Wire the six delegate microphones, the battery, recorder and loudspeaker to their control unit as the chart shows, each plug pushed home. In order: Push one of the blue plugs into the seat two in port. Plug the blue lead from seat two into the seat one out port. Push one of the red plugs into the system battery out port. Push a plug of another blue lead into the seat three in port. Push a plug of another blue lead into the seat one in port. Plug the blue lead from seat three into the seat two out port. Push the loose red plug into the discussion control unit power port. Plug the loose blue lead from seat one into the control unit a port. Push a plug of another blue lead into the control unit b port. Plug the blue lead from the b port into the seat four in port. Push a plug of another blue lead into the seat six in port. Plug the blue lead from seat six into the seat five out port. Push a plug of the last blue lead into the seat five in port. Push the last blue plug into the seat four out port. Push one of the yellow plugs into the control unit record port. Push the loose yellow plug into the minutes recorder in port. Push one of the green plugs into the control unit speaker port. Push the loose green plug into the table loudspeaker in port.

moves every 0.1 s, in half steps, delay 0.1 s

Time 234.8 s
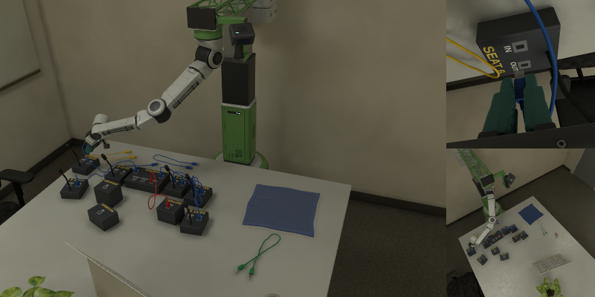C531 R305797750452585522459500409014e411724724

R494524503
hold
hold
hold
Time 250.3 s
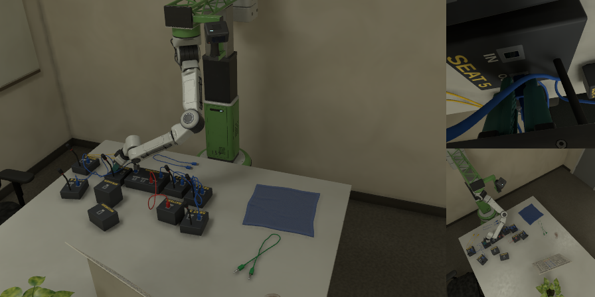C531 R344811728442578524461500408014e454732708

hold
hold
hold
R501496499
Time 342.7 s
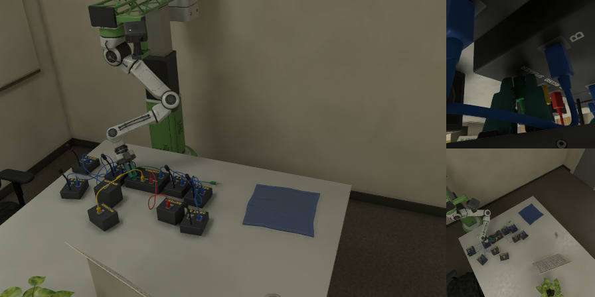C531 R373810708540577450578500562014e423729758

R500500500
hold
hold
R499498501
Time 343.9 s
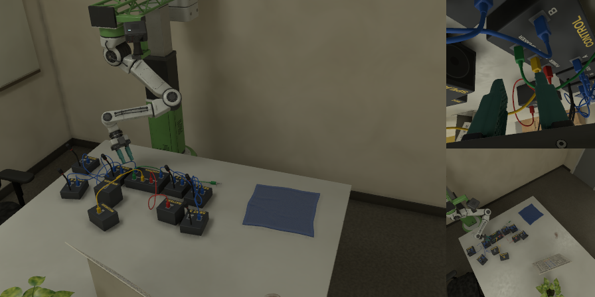C531 R367790716539578450578500562034e425725757

R500498500
hold
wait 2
R493470501501500501500
R487438501506500503500
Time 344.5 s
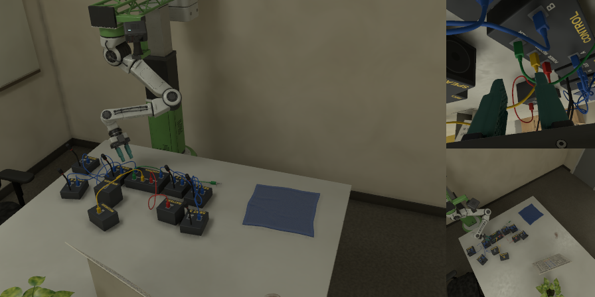C531 R367789716540577451578500562034e425725757

R489408500515504510500e517474495
R497394500526508519500e534434484
R515394505535512525500e555410503
R530404508542516529500e564410538
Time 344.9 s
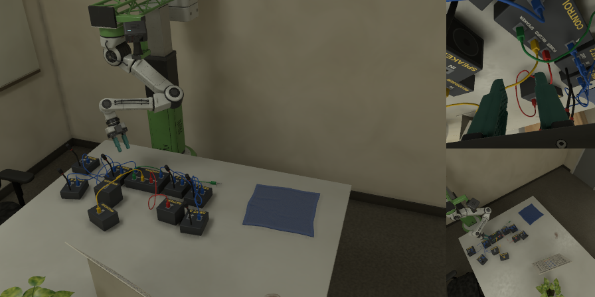C531 R365771716532585459580499560034e428718755

R549420511545522529500
R566432512543530525500
R586446509538538519500
R600460507531546515500
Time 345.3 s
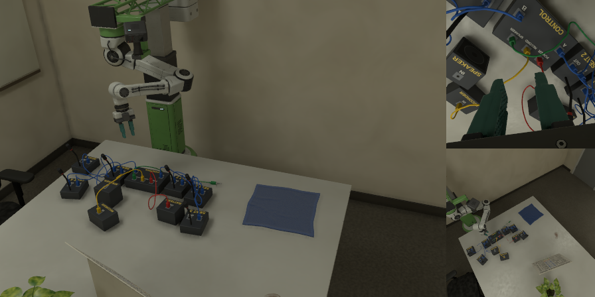C531 R374754718510598484589498546034e441700767

R607476505520552509500
R609490504511556503500
R605504503506560500500
R600512501503560500500e501496557
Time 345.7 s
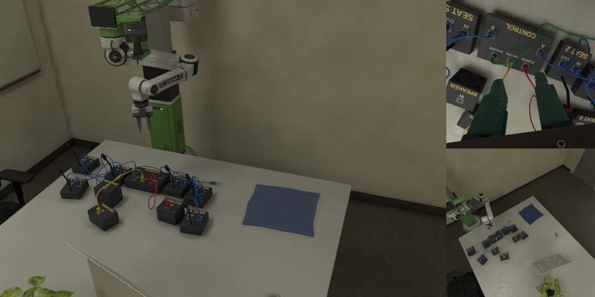C531 R396748719500600499599500511034e447688785

R593520502501560499500
R589524501501560499500
R585530499504560496500
R581532501507560493500
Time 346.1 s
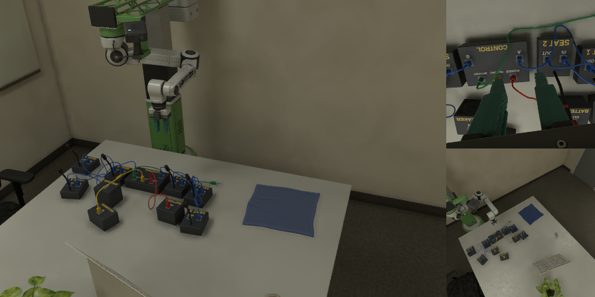C531 R416752720500600501595500467034e448687795

R576536502512558492500
R575540500513556488500
R571544499515556483500e503484475
R568544499515554481500e502484468
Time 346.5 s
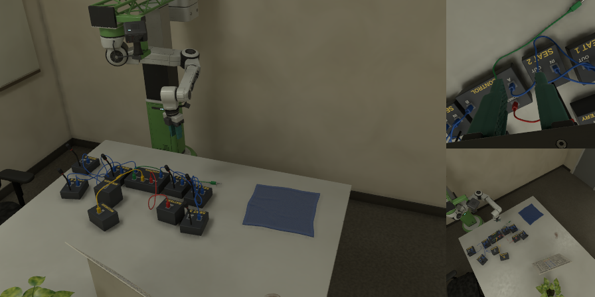C531 R433760720507599507573500431034e448685794

R567546497516552476500e501488463
R564550497515550472500e499494465
R561552494512548466500e498498463
R558554492511546465500
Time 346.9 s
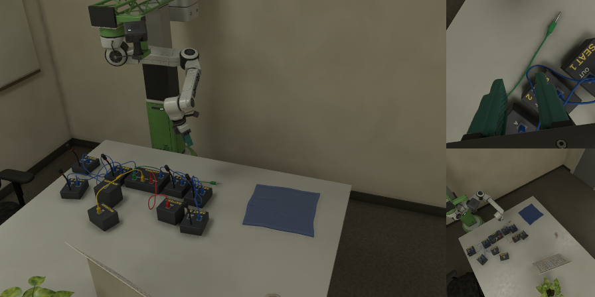C531 R448770719527595512541500409034e448683787

R554558490508546462500
R551564490505544459500
R547574486501542458500
R540584481498540458500
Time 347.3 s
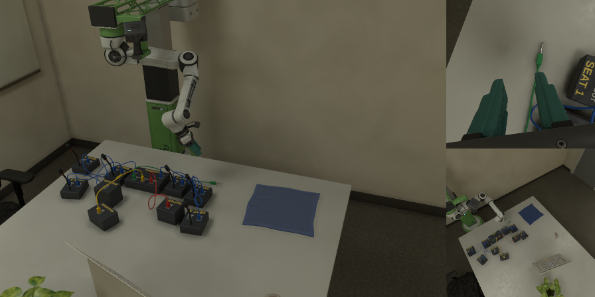C531 R460783717555583505508500400034e447686779

R530598480497534462500
R520604478495526469500e467598471
R509592483496516479500e466594488
R500568489497510489500e470580506
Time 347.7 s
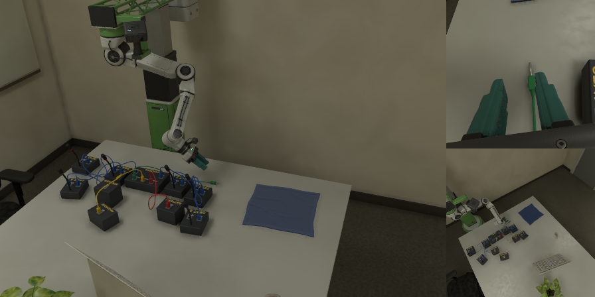C531 R468803713575565488484501401034e442701772

R497538494e481548512
hold
hold
hold
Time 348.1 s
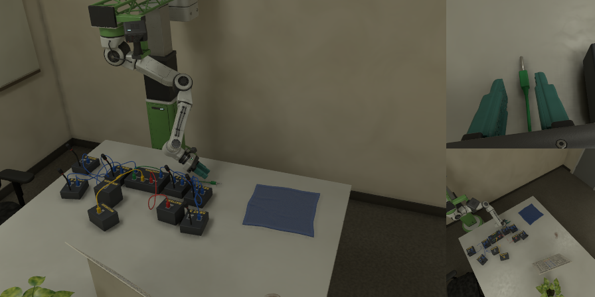C531 R468812712577561484479501402034e438712773

hold
R519524493499500501500
R537548490
R536548491
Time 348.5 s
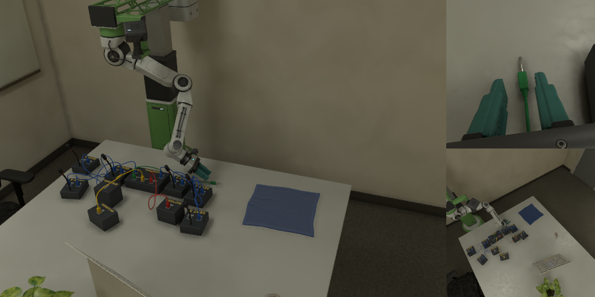C531 R470816711577562484479500402034e437713772

R523532495
R511520497
R504516499
hold
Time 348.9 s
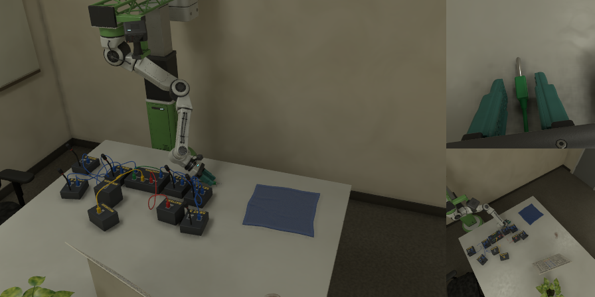C531 R475822710577562484479500402034e434718769

hold
R500502500500500500466
hold
hold
hold
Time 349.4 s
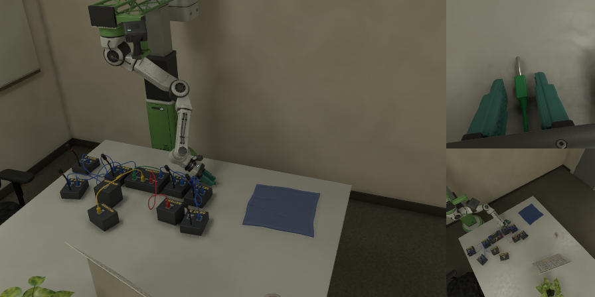C531 R475823710577561484479500402031e433719769

hold
hold
hold
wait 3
R508476509500498503500
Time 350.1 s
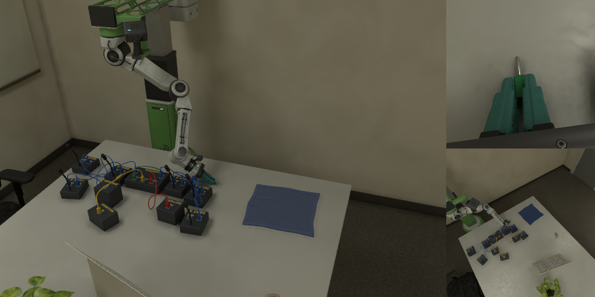C531 R475823710577562484479500402012e433719769

R515446522500494508500
R511420531502484523500
R494412534505474537500
R477416531503466544500
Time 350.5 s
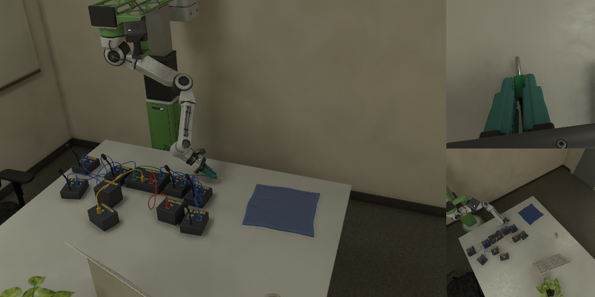C531 R477813714573567488485499401012e439710775

R464428526502464545500
R453438520499462545500
R446444516495458544500
R439448511492456541500
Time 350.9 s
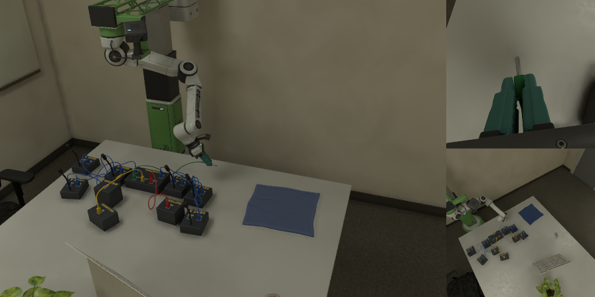C531 R471799719553585503507499400012e445698784

R433450508489454538500
R429452504488452534500
R425454502487450529500e499504534
R419456499487448524500e498506530
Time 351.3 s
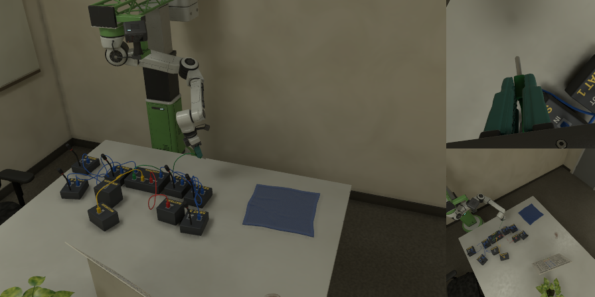C531 R456787721522597509543499410012e446697792

R417456497487446521500e496510531
R412458495488444517500
R410460492490444512500
R407464489493444507500
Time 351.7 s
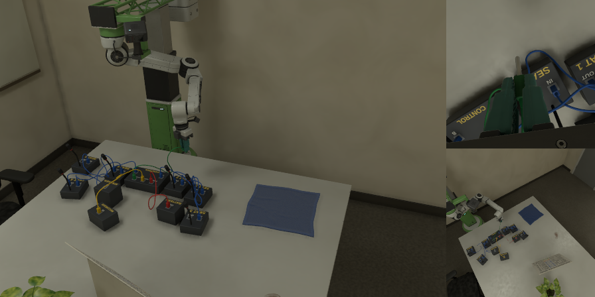C531 R439778720504600504574499433012e445699798

R404466489496442504500
R401470486497442503500
R400472485499442501500e494524464
R397478482499440501500e490528452
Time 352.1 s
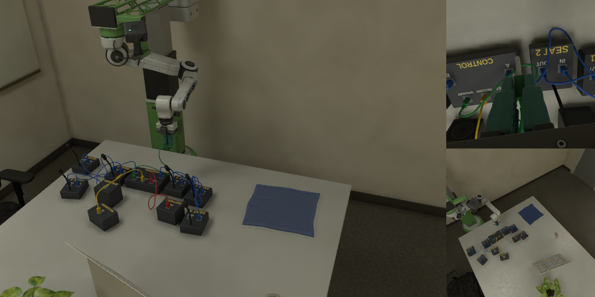C531 R418771718500600500595500470012e443704796

R396482480499440501500
R392486476499442501500
R389490473497442500500
R388496469493442498500
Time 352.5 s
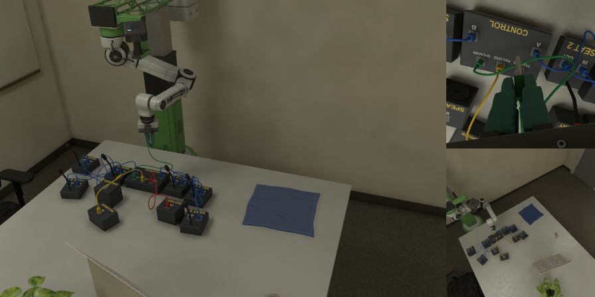C531 R396766714500600499599500512012e440711784

R389500465487442495500e463534409
R392506459480446491500e463512394
R398514454476448487500e455500380
R404522448472452482500e441494368
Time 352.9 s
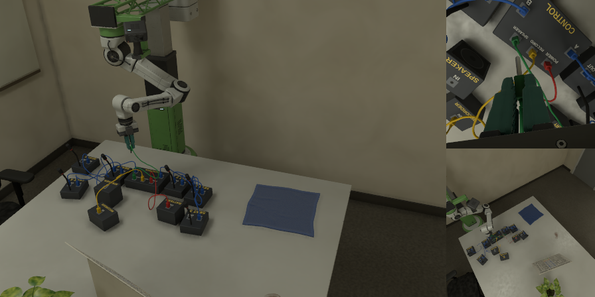C531 R373767706506599491586499551012e432718764

R412528446472456477500e423480355
R421534440471460470500e402466348
R429542435471464467500e381460351
R441552426473470465500e365456367
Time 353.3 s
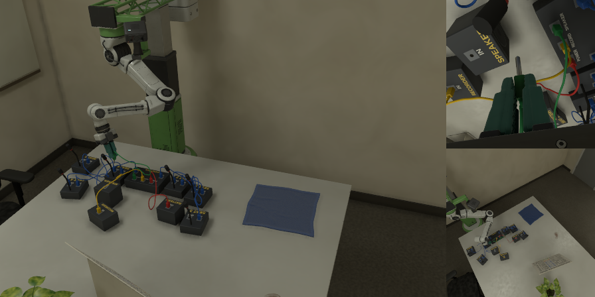C531 R354773694529593477564499576012e416715734

R455558421477476470500e368478405
R472552430484486480500e406502451
R488542450492494491500e448516483
R498524474e480510497
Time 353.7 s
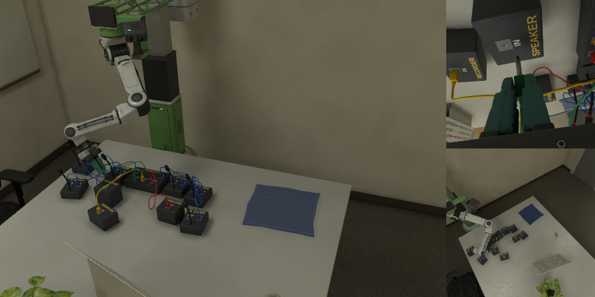C531 R344784679553580470550500587012e390710713

hold
hold
hold
hold
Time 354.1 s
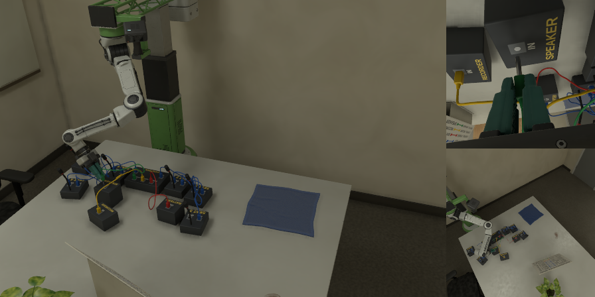C531 R344787675553579469549501587012e388711713

R500504500501498499500
R501510501502496496500
R501512501
R501512501
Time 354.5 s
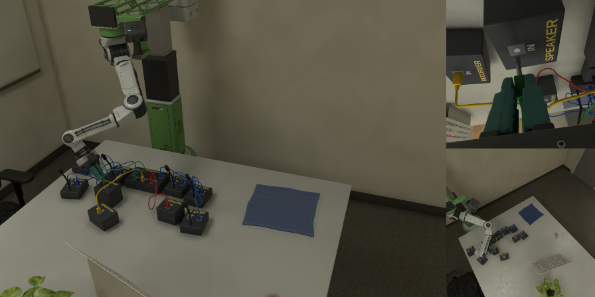C531 R344788675554579470548500588012e387712713

R500512500
R500512500
hold
hold
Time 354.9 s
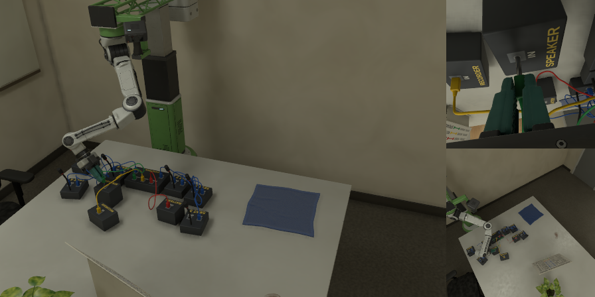C531 R344791675555578471548500588012e386714713

hold
R501514501
R501526501
R500530500
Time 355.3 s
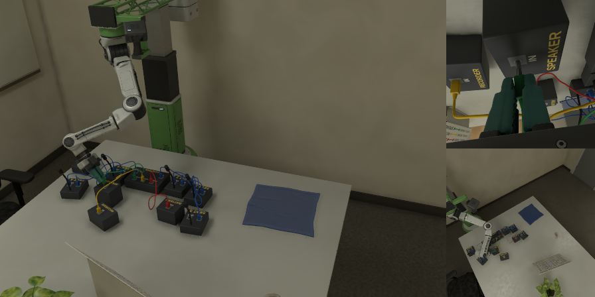C531 R344793675555578470548500588012e386714713

R501530501
R501526501
R501528501
hold
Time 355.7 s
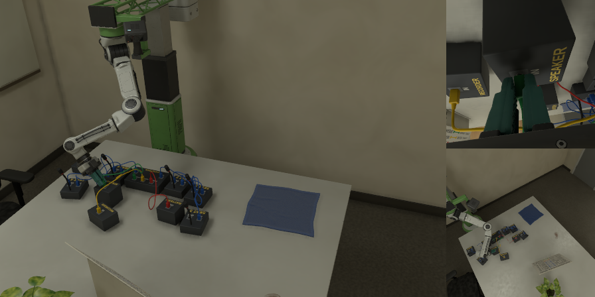C531 R344798675555578470548500588012e384717714

R501510501
hold
hold
R500506500
R500502500501500501522
R500500500
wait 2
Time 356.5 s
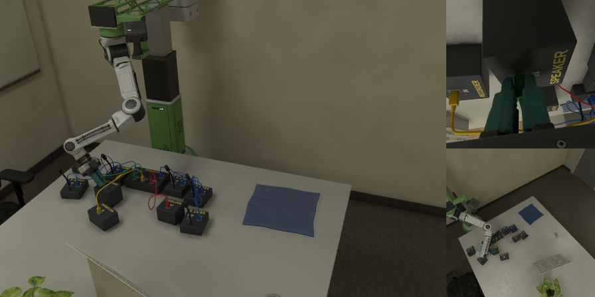C531 R344798675555578470547500588012e384718715

hold
hold
R499496501e497492494
R491484505
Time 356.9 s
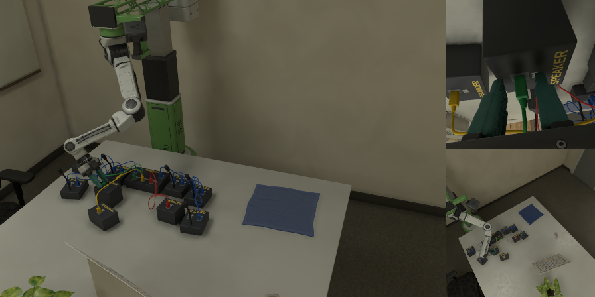C531 R344798675555578471547500588034e384718715

R481470509
R474454514
R468442516
R470422515e488454473
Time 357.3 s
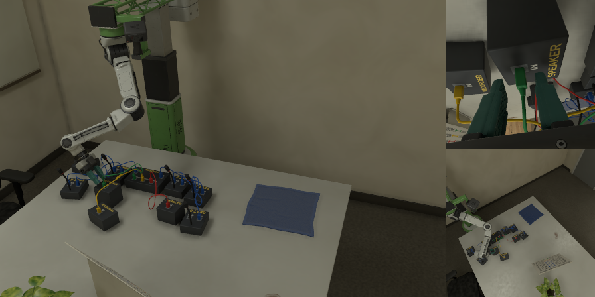C531 R340792677555578471548500588034e383715713

R473410515e483420459
R476414512e480410458
R478424512e477412464
R480414511e474398467
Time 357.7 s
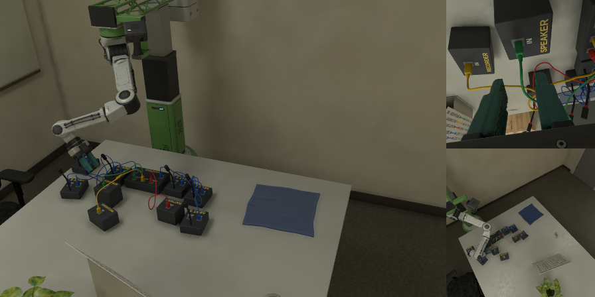C531 R335777680555578470548500588034e380701706

R480396511e472380471
R481386509e474366478
R484388507
R487408507e473386498
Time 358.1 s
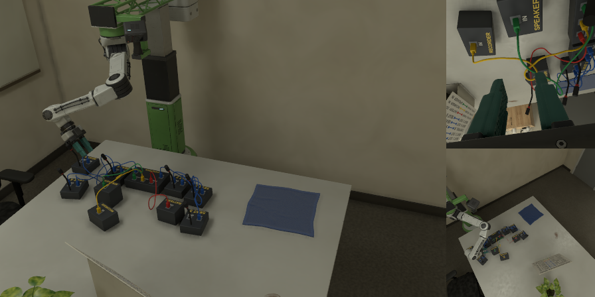C531 R330755682555578470548500588034e375677700

R493434504e474398502
R496462501e484440504
hold
hold
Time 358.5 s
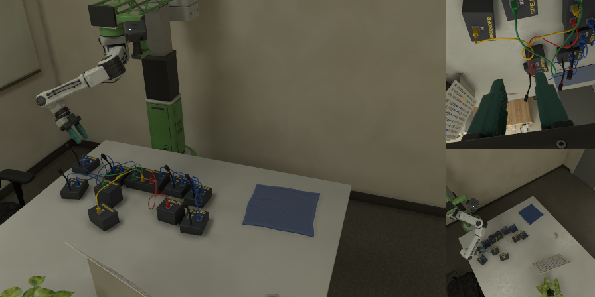C531 R328740684555578470548500588034e371659700

hold
hold
hold
hold
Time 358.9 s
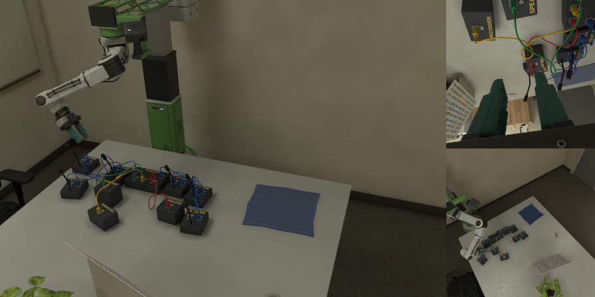C531 R328740683555578471547500588034e371659700

hold
hold
hold
hold
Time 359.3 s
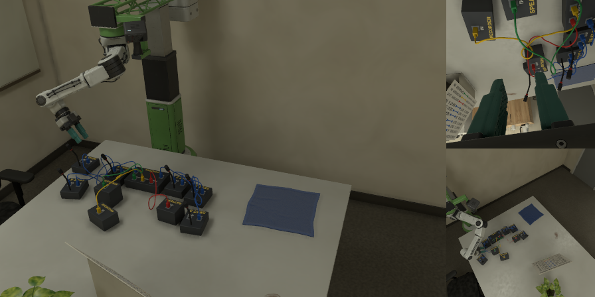C531 R328740683555578471547500588034e371659700

done
